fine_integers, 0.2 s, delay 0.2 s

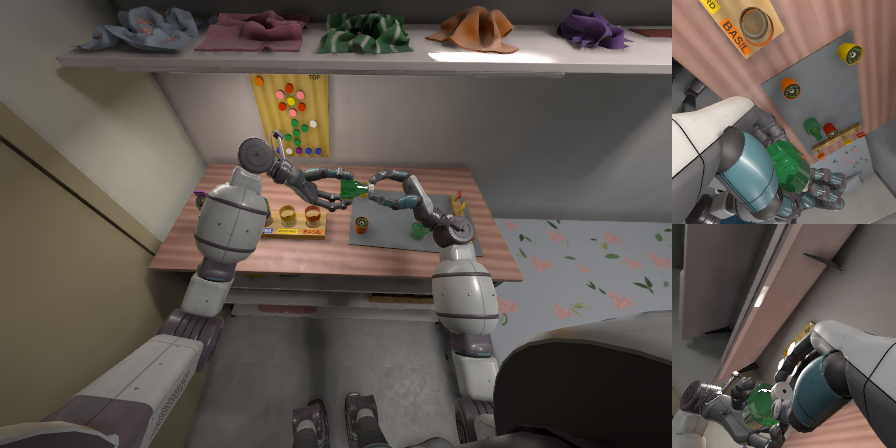R 564 -189 297, 18 98 0, 89 -16 44, 20, tips 21 38 152, 33 79 154, 9 78 154. L 580 -108 299, -18 -98 0, 0 0 100, 68, tips 21 -14 153, 33 -102 155, 9 -102 155. Base. Head -8 53. Camera 122 -11 746, 60 -9 -80, -15 -99 0
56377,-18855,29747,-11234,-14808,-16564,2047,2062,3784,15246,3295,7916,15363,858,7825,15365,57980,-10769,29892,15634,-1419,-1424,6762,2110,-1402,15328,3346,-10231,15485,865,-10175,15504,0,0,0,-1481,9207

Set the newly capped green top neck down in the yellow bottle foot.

56379,-18822,29764,-11232,-14807,-16565,531,2249,5786,14648,3172,6826,15092,821,6988,15015,57980,-10757,29880,15635,-1418,-1426,4705,2155,-2244,15299,3364,-9610,15451,866,-9477,15390,13,-1,0,-1472,9208
